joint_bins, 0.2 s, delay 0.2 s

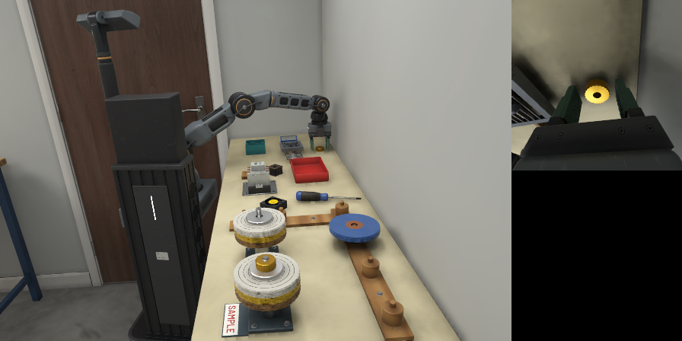R joints 65 54 48 0 78 108, 323 -551 20, 0 0 -100, 14 -99 0, 56. Torso joints 376. Base. Camera -1324 -604 535, 92 19 -35, 18 -98 -8

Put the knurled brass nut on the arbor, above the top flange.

128 128 128 128 128 128 116 128 128 128 128
